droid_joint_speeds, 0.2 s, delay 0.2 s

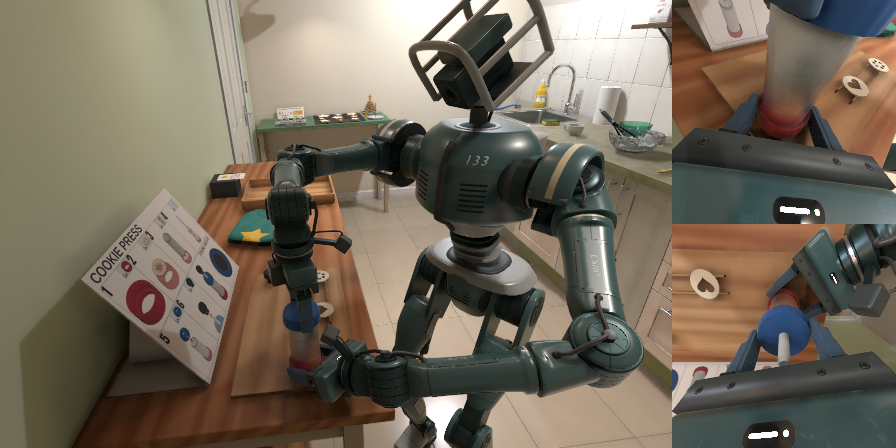R joints 94 9 -87 66 -87 94 -102, 536 -14 146, 0 2 -100, 35 94 2, 66. L joints 61 32 -78 78 -52 39 -73, 536 -8 30, 11 -90 -42, -99 -12 -1, 67. Torso joints 426. Base. Camera 817 449 582, -56 -70 -44, -76 65 -5

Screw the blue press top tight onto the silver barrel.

[0.01, 0.04, -0.02, 0.08, 0.01, -0.04, 2.13, 0.48, 0.00, 0.00, 0.00, 0.00, 0.00, 0.00, 0.00, 0.48, 0.000, 0.000, 0.000, 0.00]
